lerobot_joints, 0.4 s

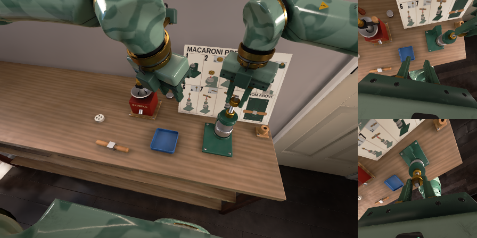R joints 106 26 -90 99 -119 115 56, 457 -86 1094, 0 -1 -100, -35 -94 1, 27. L joints 118 36 -91 127 -117 96 39, 399 84 1142, 32 -15 -93, -41 -91 0, 35. Torso joints 353. Base. Camera 134 15 1383, 61 12 -78, 19 -98 0
{"right_j1.pos": 105.7, "right_j2.pos": 25.8, "right_j3.pos": -89.6, "right_j4.pos": 99.0, "right_j5.pos": -119.1, "right_j6.pos": 115.0, "right_j7.pos": 55.9, "right_grip.pos": 24, "left_j1.pos": 118.1, "left_j2.pos": 36.5, "left_j3.pos": -91.2, "left_j4.pos": 127.3, "left_j5.pos": -117.2, "left_j6.pos": 96.4, "left_j7.pos": 38.6, "left_grip.pos": 31, "t1.pos": 352.5, "forward.pos": 0.0, "left.pos": 0.0, "turn_left.pos": 0.0}

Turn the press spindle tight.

{"right_j1.pos": 101.4, "right_j2.pos": 25.8, "right_j3.pos": -84.5, "right_j4.pos": 99.1, "right_j5.pos": -126.1, "right_j6.pos": 120.5, "right_j7.pos": 102.2, "right_grip.pos": 12, "left_j1.pos": 118.1, "left_j2.pos": 36.3, "left_j3.pos": -91.2, "left_j4.pos": 127.1, "left_j5.pos": -117.2, "left_j6.pos": 96.4, "left_j7.pos": 38.5, "left_grip.pos": 31, "t1.pos": 352.5, "forward.pos": 0.0, "left.pos": 0.0, "turn_left.pos": 0.0}
